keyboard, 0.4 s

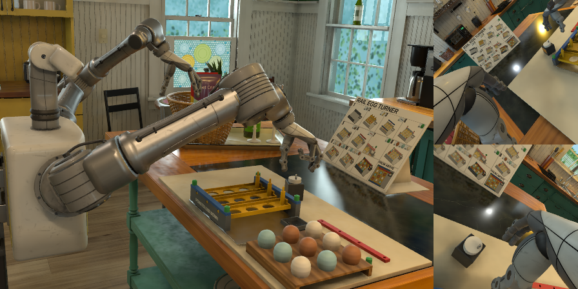R 262 424 1326, -1 100 0, 98 1 20, 70, tips 12 9 134, 25 96 135, 7 94 136, -11 44 71. L -117 266 1614, 0 100 0, -99 0 -12, 104, tips 9 10 133, 25 -112 135, 6 -113 135, -11 -113 131. Base. Camera 561, 1 27 96, 100 -4 0

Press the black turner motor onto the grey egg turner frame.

R> d6 f8 w49 e7 x4 thumb 0 3 0 index 0 -4 0 middle 0 -1 0 ring 0 0 1
